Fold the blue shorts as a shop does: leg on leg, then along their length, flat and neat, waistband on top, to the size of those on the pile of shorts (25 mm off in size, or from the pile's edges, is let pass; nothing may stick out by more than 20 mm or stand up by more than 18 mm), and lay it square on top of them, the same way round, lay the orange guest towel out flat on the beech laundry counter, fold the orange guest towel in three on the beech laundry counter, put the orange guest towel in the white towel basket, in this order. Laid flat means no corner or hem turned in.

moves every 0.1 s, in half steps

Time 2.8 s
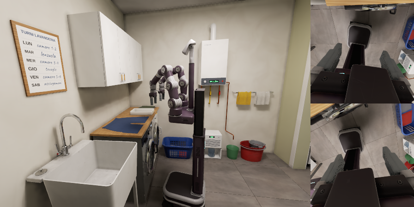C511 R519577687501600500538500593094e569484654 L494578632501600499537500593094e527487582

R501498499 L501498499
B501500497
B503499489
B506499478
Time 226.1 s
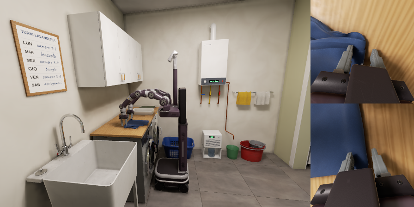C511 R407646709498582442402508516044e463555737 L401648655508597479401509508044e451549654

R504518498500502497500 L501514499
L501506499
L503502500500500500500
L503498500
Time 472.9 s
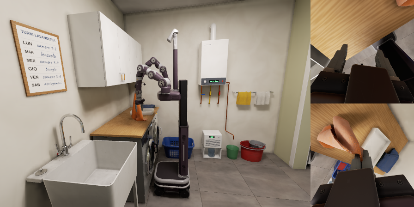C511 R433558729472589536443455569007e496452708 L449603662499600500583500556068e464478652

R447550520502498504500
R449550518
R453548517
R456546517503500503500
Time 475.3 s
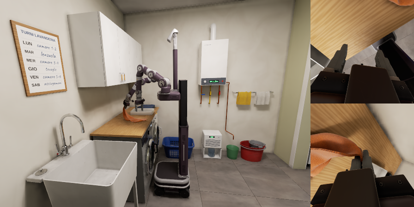C511 R385613747460580545446440559007e458517716 L449603662499600500583500556068e464478652

R492508500
R497500500503498503500
hold
hold
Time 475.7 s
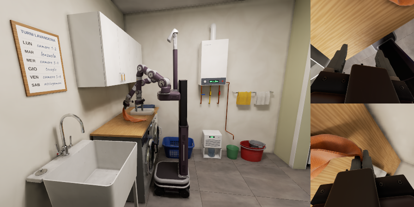C511 R384614747458579545447438558007e458520716 L449603662499600500583500556068e464478652

hold
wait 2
R500496497
hold
hold
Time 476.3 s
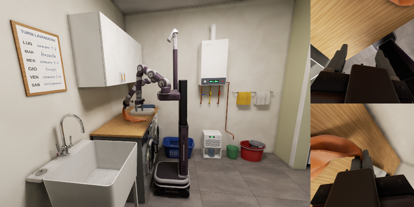C511 R383614747458579545447438558007e458520716 L449603662499600500583500556068e464478652

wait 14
R504496498e497498500 L501504499e499506499
Re497498500 L501510499e499514499
Re499502501 L503516500e500520500
Re500504500 L503520500e500524500
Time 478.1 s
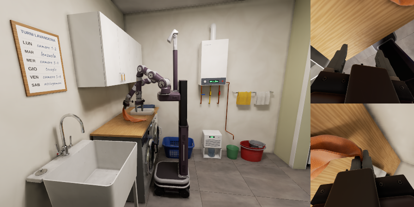C511 R383614747458579545447438558007e457519716 L449605662499600500583500556068e464480652

Re500504500 L501528499e499530499
Re501504501 L501532499e499536499
Re503506500 L503536497e499538499
R503496500e503506500 L504538498e497542500
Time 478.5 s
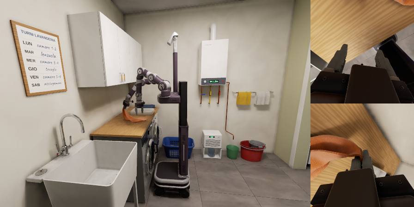C511 R383614747458579545447438558007e458520716 L449612662499600500583500556068e464487652

Re503506500 L503542500e496544502
Re503508500 L501542499e496544502
Re506510500 L501542499e496544502
Re506510500 L501538499e497542500
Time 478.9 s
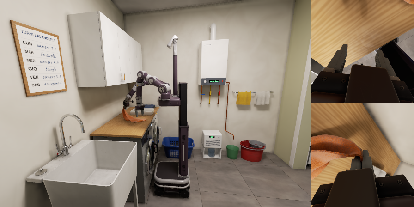C511 R383614747458579545447438558007e459521716 L449622662500600500583500556068e463496653

Re506510500 L503536500e500538500
R504498498e506512500 L503534500e500538500
Re506512500 L501532499e501534499
Re506512500 L501528499e503532497
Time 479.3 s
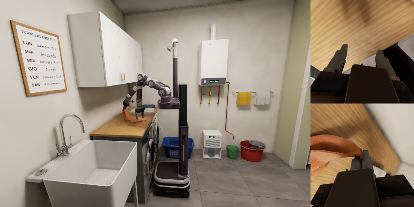C511 R383614747458578545447438558007e460522716 L449629662499600500583500556068e463504653

R504500498e503512500 L501522499e503526497
R501498499e503510500 L503516497e501520499
L503510497
L503504500
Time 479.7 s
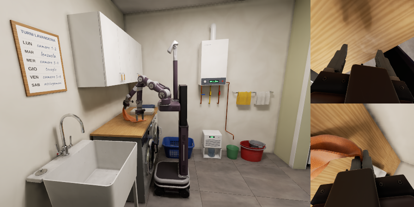C511 R383614747458579545447438558007e461524715 L449633661499600500583500556068e464508652

hold
hold
hold
hold
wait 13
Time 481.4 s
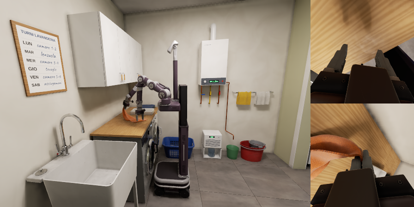C511 R383614747458579545447438558007e461524715 L449633662499600500583500556068e464508652

L492500515500498500500
L482504529500496500496
L474504544500496500500
L470504551500496500494
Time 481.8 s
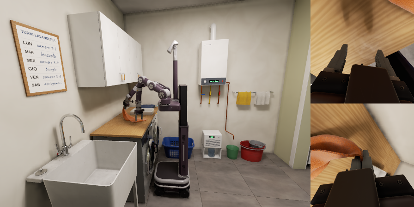C511 R383614747458579545447438558007e461524715 L445634669500600500582500558068e464510655

L465504557500496500500
L462506560501496501500
L461506565501496501500
L461506565501496501495
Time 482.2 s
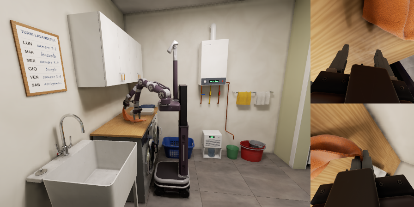C511 R383614747458579545447438558007e461524715 L437636682500600499580500560057e464517660

L461506565501496501500
L464508559501494501497
L468510554
L472510547501496501500
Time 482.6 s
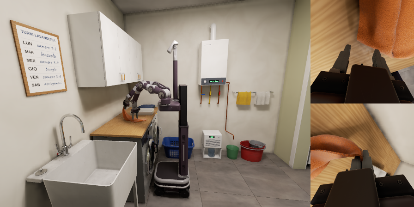C511 R383614747458579545447438558007e461524715 L429638694500600499578500563054e463526665

L475510537501496501500
L480512528501496501500
L486516519
L489518512501498501497
